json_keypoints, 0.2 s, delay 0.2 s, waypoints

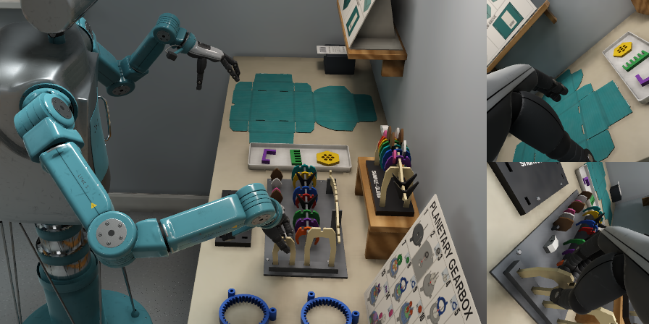R 575 -337 82, 42 -7 -91, 16 99 0, 17, tips 15 31 124, 21 63 125, 4 63 125. L 471 307 187, 21 0 -98, -98 0 -21, 96, tips 15 12 123, 21 -106 124, 4 -106 125. Base. Camera 360 -1424 1013, 9 84 -54, 99 -11 0
{"right": {"points": [524.9, -328.1, 190.8, 571.9, -354.7, 82.1, 577.8, -318.5, 81.9], "thumb": [15.3, 31.0, 124.2], "index": [21.1, 62.6, 125.1], "middle": [4.2, 62.6, 125.1]}, "left": {"points": [446.2, 307.8, 304.6, 414.1, 307.6, 175.2, 527.6, 307.4, 199.0], "thumb": [15.2, 12.0, 123.1], "index": [21.2, -105.6, 124.2], "middle": [4.1, -106.2, 125.3]}, "base": [0.0, 0.0, 0.000]}

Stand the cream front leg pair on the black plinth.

{"right": {"points": [524.7, -329.1, 191.5, 572.8, -349.1, 82.7, 577.0, -324.4, 82.8], "thumb": [15.4, 37.3, 124.3], "index": [21.1, 56.9, 125.2], "middle": [4.2, 55.7, 125.2]}, "left": {"points": [446.0, 307.7, 304.0, 413.8, 307.7, 174.7, 527.4, 307.4, 198.5]}, "base": [0.7, -0.1, 0.000]}
